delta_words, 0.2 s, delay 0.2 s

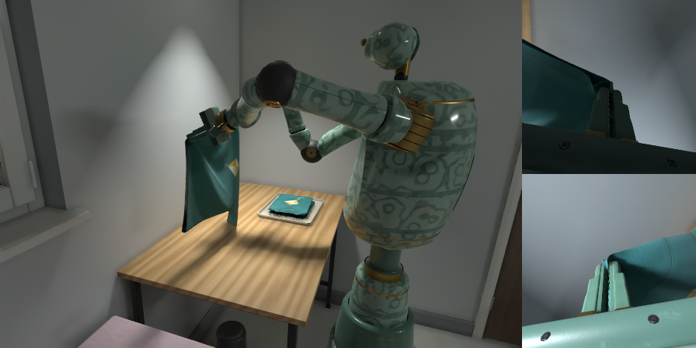R -91 133 1387, -84 44 32, 54 76 36, 4. L -219 206 1047, -84 43 32, -40 -90 16, 3. Base. Camera 704, 0 30 95, 100 -2 0

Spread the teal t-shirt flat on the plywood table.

R left 30 near 6 tipleft 1 open 2 L left 30 near 6 tipleft 1 close 3 B500500500
